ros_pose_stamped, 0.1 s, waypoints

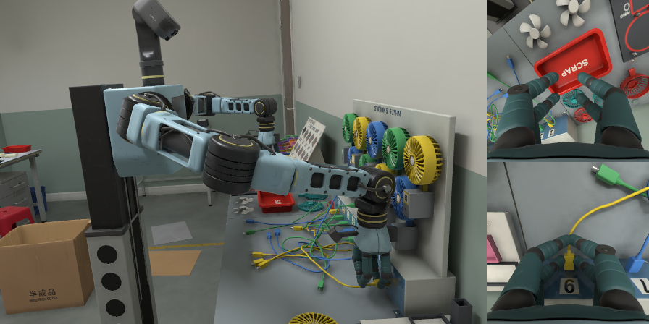R 550 -326 843, -1 1 -100, -2 100 1, 0, tips 18 -2 130, 19 7 131, -19 15 131, -19 -11 131. L 375 320 965, 0 0 -100, 48 88 0, 26, tips 18 21 131, 19 -21 131, -19 -21 131, -19 21 131. Base. Camera 305 -1063 1288, -2 98 -22, 100 0 -7
right_pose: {position: {x: 0.5496, y: -0.3259, z: 0.8426}, orientation: {x: 0.010, y: -1.000, z: -0.003, w: 0.005}}
right_gripper: {position: 0.0000}
right_thumb: {thumb_x: 0.0181, thumb_y: -0.0019, thumb_z: 0.1301}
right_index: {index_x: 0.0186, index_y: 0.0068, index_z: 0.1311}
right_middle: {middle_x: -0.0186, middle_y: 0.0148, middle_z: 0.1307}
right_ring: {ring_x: -0.0186, ring_y: -0.0110, ring_z: 0.1305}
left_pose: {position: {x: 0.3751, y: 0.3198, z: 0.9645}, orientation: {x: 0.249, y: 0.969, z: 0.002, w: 0.002}}
left_gripper: {position: 0.0256}
left_thumb: {thumb_x: 0.0185, thumb_y: 0.0210, thumb_z: 0.1314}
left_index: {index_x: 0.0186, index_y: -0.0209, index_z: 0.1311}
left_middle: {middle_x: -0.0186, middle_y: -0.0207, middle_z: 0.1312}
left_ring: {ring_x: -0.0186, ring_y: 0.0209, ring_z: 0.1310}
base: {forward: 0.0000, left: 0.0000, turn_left: 0.000}

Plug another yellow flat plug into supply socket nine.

right_pose: {position: {x: 0.5576, y: -0.3254, z: 0.8425}, orientation: {x: 0.007, y: -1.000, z: -0.004, w: 0.005}}
right_gripper: {position: 0.0001}
right_thumb: {thumb_x: 0.0183, thumb_y: 0.0296, thumb_z: 0.1053}
right_index: {index_x: 0.0186, index_y: -0.0372, index_z: 0.0881}
right_middle: {middle_x: -0.0186, middle_y: -0.0308, middle_z: 0.0922}
right_ring: {ring_x: -0.0186, ring_y: 0.0332, ring_z: 0.0910}
left_pose: {position: {x: 0.3765, y: 0.3196, z: 0.9635}, orientation: {x: 0.246, y: 0.969, z: 0.002, w: 0.002}}
left_thumb: {thumb_x: 0.0184, thumb_y: 0.0208, thumb_z: 0.1313}
left_index: {index_x: 0.0186, index_y: -0.0214, index_z: 0.1314}
left_middle: {middle_x: -0.0186, middle_y: -0.0206, middle_z: 0.1312}
base: {forward: 0.0002, left: 0.0006, turn_left: 0.001}
